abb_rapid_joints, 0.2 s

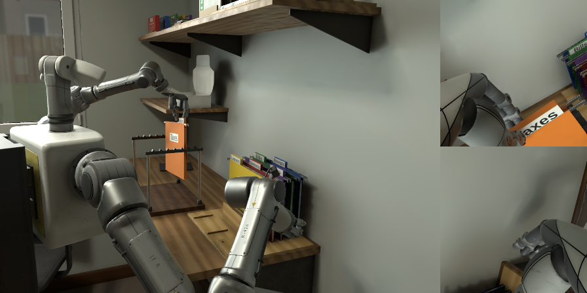R joints -2 54 27 129 -128 77 -37, 539 -403 214, 85 49 -18, 23 -66 -71, 104, tips 9 -10 133, 25 112 135, 7 113 135, -11 113 131. L joints 85 80 -54 113 88 -72 43, 649 277 389, 3 -8 -100, -96 27 -5, 4, tips 17 -40 133, 26 -60 135, 9 -61 135, -11 -46 60. Torso joints 740. Base. Camera -285 -1010 619, 66 72 -22, 74 -67 2
T_ROB_R: MoveAbsJ [-2.3,53.8,27.0,129.4,-127.7,76.7,-37.4], vmax, fine, tool0;
T_ROB_R: g_MoveTo 103.7;
T_ROB_R: Set_thumb [8.8,-10.0,133.1];
T_ROB_R: Set_index [24.9,112.3,134.9];
T_ROB_R: Set_middle [6.5,112.7,135.3];
T_ROB_R: Set_ring [-11.4,113.1,131.3];
T_ROB_L: MoveAbsJ [84.8,79.5,-54.4,112.7,87.8,-72.4,42.7], vmax, fine, tool0;
T_ROB_L: g_MoveTo 4.2;
T_ROB_L: Set_thumb [16.8,-39.7,133.5];
T_ROB_L: Set_index [25.5,-59.5,135.3];
T_ROB_L: Set_middle [9.4,-60.5,134.8];
T_ROB_L: Set_ring [-10.7,-46.3,60.0];
Set_torso [740.4];
Set_base [0.0,0.0,0.0];

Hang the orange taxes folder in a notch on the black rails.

T_ROB_R: MoveAbsJ [-2.4,53.8,27.1,129.4,-127.7,76.6,-37.4], vmax, fine, tool0;
T_ROB_R: Set_index [24.9,112.2,134.9];
T_ROB_R: Set_ring [-11.4,113.0,131.4];
T_ROB_L: MoveAbsJ [84.7,78.3,-54.8,112.4,87.1,-72.3,40.4], vmax, fine, tool0;
T_ROB_L: g_MoveTo 0.0;
T_ROB_L: Set_thumb [13.7,-79.1,112.6];
T_ROB_L: Set_index [21.2,-39.9,125.8];
T_ROB_L: Set_middle [5.4,-43.2,125.2];
T_ROB_L: Set_ring [-10.6,-45.5,60.7];
